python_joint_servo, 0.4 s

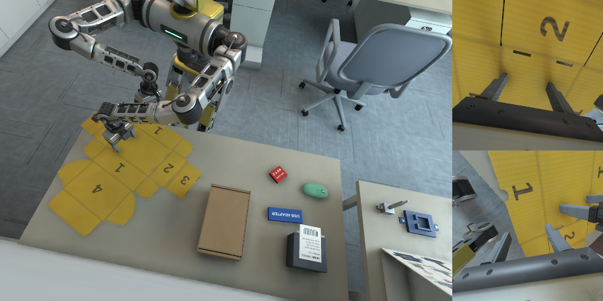R joints 95 13 -119 130 58 -77 38, 309 -42 38, 35 -3 -94, 93 -8 35, 70. L joints 82 2 -102 69 87 -76 -26, 465 -39 15, 0 0 -100, -100 8 0, 80. Torso joints 337. Base. Camera 727 512 916, -45 -16 -88, -49 87 9
right.servo_j([1.662, 0.234, -2.078, 2.260, 1.018, -1.352, 0.667])
right.gripper.move(0.070)
left.servo_j([1.432, 0.033, -1.782, 1.205, 1.517, -1.321, -0.456])
left.gripper.move(0.080)
torso.move(0.337)
base.move(0.000, 0.000, 0.000)

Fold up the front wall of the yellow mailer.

right.servo_j([1.618, 0.236, -2.119, 2.208, 0.961, -1.319, 0.648])
left.servo_j([1.415, 0.028, -1.792, 1.192, 1.508, -1.305, -0.461])
